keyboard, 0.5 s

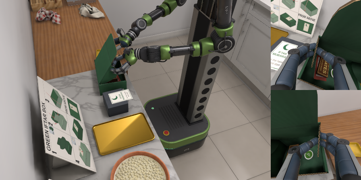R -159 854 1168, -88 43 -18, -20 1 98, 0, tips 0 0 141, 12 16 145, -12 14 145. L -116 847 984, -81 45 -37, -48 -16 86, 0, tips 0 7 143, 12 -6 146, -12 -12 144. Base. Camera 1837, 0 72 70, 100 0 0

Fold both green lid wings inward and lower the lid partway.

R> d15 f24 w6 i4 q7 j12 thumb 0 -1 1 index 0 -2 -1 L> d16 f23 w2 k10 e9 j10 index 0 -1 1 middle 0 7 -3
